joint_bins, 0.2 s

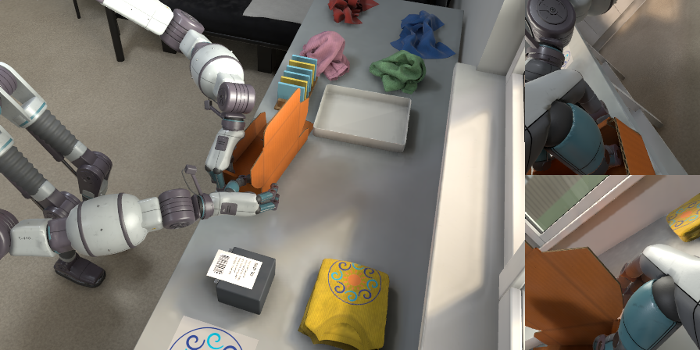R joints 47 31 -34 94 59 -25 53, 791 -42 812, 17 91 -38, 98 -18 -1, 53, tips 24 21 153, 30 95 154, 6 95 154. L joints 66 28 -52 95 70 -67 -53, 682 -21 756, 18 -3 -98, 10 100 -1, 4, tips 21 -42 152, 28 -65 154, 6 -68 152. Torso joints 448. Base. Camera 1067 -850 1830, -21 63 -75, 95 32 0

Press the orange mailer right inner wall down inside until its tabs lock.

128 128 127 126 131 130 125 113 128 128 128 128 128 128 128 128 128 127 128 129 127 130 129 127 0 128 128 128 128 128 128 129 129 127 128 128 128 128
